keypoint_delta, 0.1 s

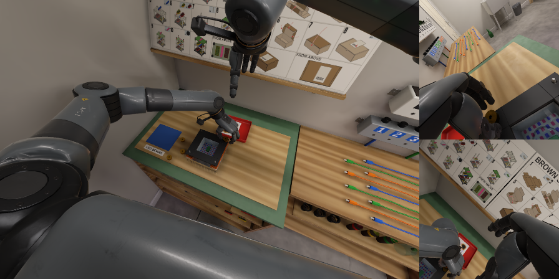R 77 258 378, 0 100 0, 27 0 96, 96, tips 17 -13 122, 29 106 123, 6 107 125, -18 107 121. L 80 604 413, -2 100 -1, -93 -1 37, 35, tips 17 -21 123, 26 -72 125, 6 -72 125, -13 -40 65. Base. Head 16 56. Camera 711, 0 83 56, 100 0 0

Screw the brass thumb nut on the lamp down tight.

R500500500 L499501500503501483502500520t500500500i500501500m500500500r500500501 B500500500 E500500
